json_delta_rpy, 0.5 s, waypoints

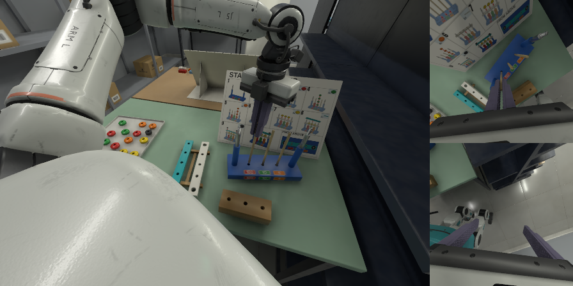R 251 -340 287, 0 0 -100, 0 -100 0, 128. L 473 234 189, 0 0 -100, 0 -100 0, 7. Base. Head 46 44. Camera 127 59 493, 50 52 -69, 72 -70 0

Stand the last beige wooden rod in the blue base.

{"right": {"position": {"x": -0.1, "y": 0.0, "z": 0.0}}, "left": {"position": {"x": 1.2, "y": -0.9, "z": -11.4}, "grip": 0.00}, "base": {"forward": -0.2, "left": 0.0, "turn_left": 0.0}}
